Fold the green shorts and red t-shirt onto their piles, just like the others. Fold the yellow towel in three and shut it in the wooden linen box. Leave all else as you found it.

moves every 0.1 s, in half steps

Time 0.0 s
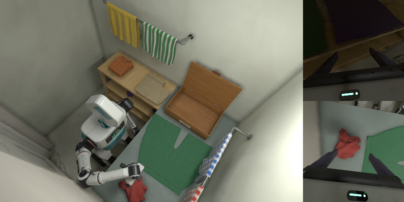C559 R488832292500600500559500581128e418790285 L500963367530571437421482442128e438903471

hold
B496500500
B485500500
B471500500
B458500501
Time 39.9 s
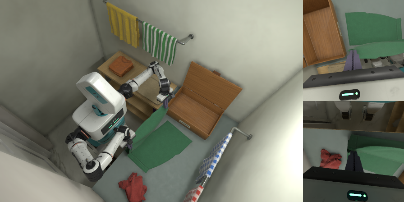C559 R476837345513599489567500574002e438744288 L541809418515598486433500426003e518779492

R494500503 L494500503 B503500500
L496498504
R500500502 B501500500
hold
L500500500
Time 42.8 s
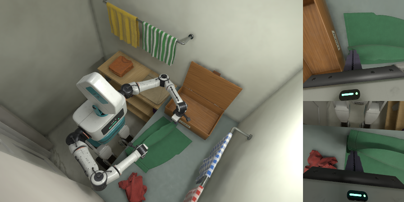C559 R488853335486598513566500575002e443767280 L564839399501600499434500425003e536788466

R522526482509500511500 L537546469e516512457
R522526480509500509500 L537546467502500500500e514510457
R524524480507500509500 L537544467502500500500e514512451
R524524478507500509500 L537546467502500500500e512514451
R524524478507500509500 L535546467502500500500
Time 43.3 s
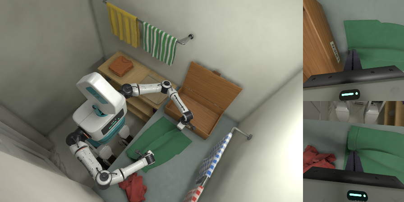C559 R495861329475594522566500575002e447777282 L576854389497600503434500425003e541792452

R524522478507500509500 L535542469500500500500
R522520482507500509500 L528536474500500500500
R517516485505500506500 L524528478500500500500
R511510489 L517518485
R507506493500500502500 L509510491
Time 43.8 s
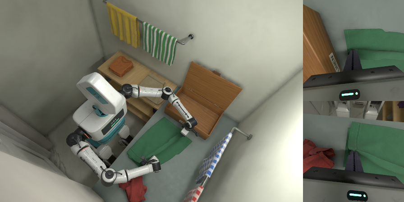C559 R500866325469591528566500575002e451784286 L583863382496600503434500425003e542795441

L504504496500502500500
hold
L500500500500500500500
hold
hold
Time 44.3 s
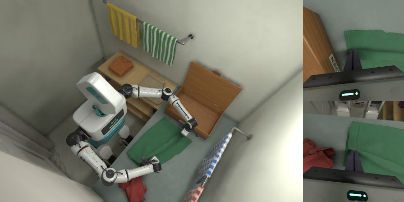C559 R500866324468591527566501575002e452784287 L583863382496600503434500425003e542795440

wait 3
R500502498502500500500 L502502498
R502502498 L504504496
R504504496 L507508493
R506508495502500502500 L509514489502500500500
R509512493 L515518487
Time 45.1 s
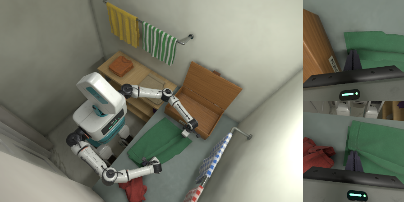C559 R501867324468590528566500575002e453785288 L585865381496600504434500425003e542796437

R511512491502500502500 L519520484
R513512489502500502500 L522522482500500500500
R515514487 L522522482
R517514485502500502500 L522520482
R517512485 L522516482
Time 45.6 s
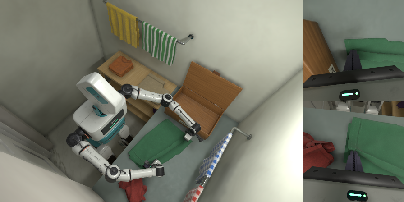C559 R504870321466589530566500575002e456790293 L590870376495600504434500425003e541798426

R515510487 L520514482
R513510489500500500500 L517512485
R511506493 L513508491
R506504497 L508506495
hold
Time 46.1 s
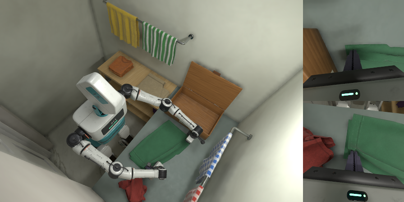C559 R508873318465588531566500575002e459793298 L594873372495600504434500425003e540798417

hold
hold
hold
R500500500502500500538 L500502500502500502538
hold
L500500498500500500500
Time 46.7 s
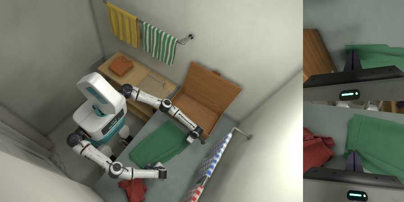C559 R508873318465588532566499575002e459793298 L594874372494600505434500425003e539797415

hold
hold
hold
hold
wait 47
L500502500
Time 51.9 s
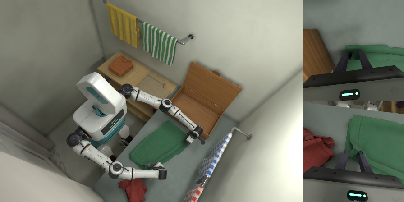C559 R508873318465588532566499575040e459793298 L594874372495600505434500425041e539797415

hold
hold
hold
R502496500498500500500 L500496500
R502490500496500498500 L502490498498500498500
R504482498493500493500 L508480495496500496500
